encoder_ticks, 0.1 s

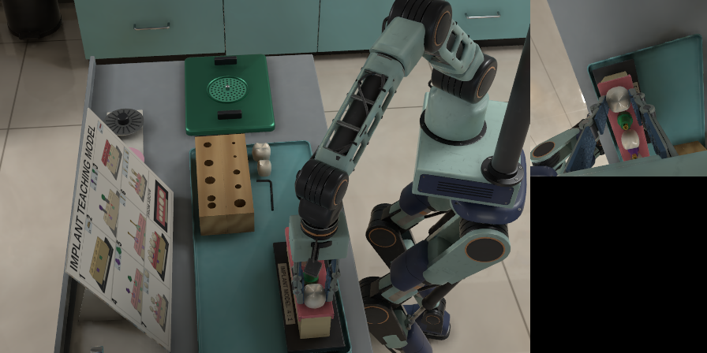R joints -62 38 7 77 -5 65 -38, 257 536 121, 0 0 -100, 95 31 0, 40. Torso joints 332. Camera 155 1427 1318, 15 -69 -71, -98 -21 0
1339,2484,2133,2924,1990,2784,1621,40,332

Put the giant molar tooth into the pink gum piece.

1337,2484,2132,2925,1988,2783,1623,51,332
